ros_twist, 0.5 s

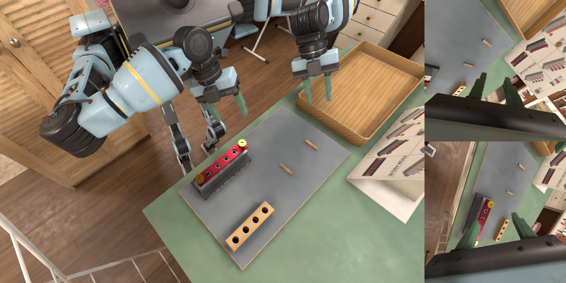R 439 -4 230, 39 26 -88, 52 73 44, 70. L 504 254 218, 58 1 -81, 60 67 44, 38. Base. Camera 761 -201 702, -48 20 -85, 46 89 -5

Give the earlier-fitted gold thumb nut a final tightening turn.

right_twist: {linear: {x: -0.020, y: -0.014, z: 0.046}, angular: {x: 0.13, y: -0.20, z: 0.00}}
right_gripper: {position: 0.070}
left_twist: {linear: {x: 0.000, y: 0.000, z: 0.000}, angular: {x: 0.00, y: 0.00, z: 0.00}}
left_gripper: {position: 0.038}
cmd_vel: {linear: {x: 0.000, y: 0.000}, angular: {z: 0.000}}
